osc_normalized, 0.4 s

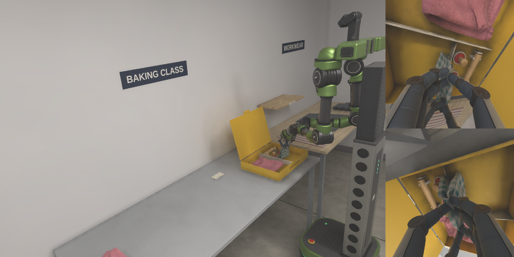R 496 -108 143, 35 16 -93, -93 17 -32, 0, tips 0 -5 144, 12 7 146, -12 8 147. L 489 -19 141, 35 -13 -93, 93 20 32, 0, tips 0 5 146, 12 -9 146, -12 -7 148. Base. Camera -526 1801 1040, 72 -61 -32, -67 -73 -10

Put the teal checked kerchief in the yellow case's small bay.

[-0.112, 0.001, -0.040, 0.000, 0.000, 0.000, 1.00, 0.000, 0.000, 0.000, 0.000, 0.000, 0.000, 0.000, 0.000, 0.000, -0.107, 0.001, -0.036, 0.000, 0.000, 0.000, 1.00, 0.000, 0.000, 0.000, 0.000, 0.000, 0.000, 0.000, 0.000, 0.000, 0.000, 0.000, 0.000]
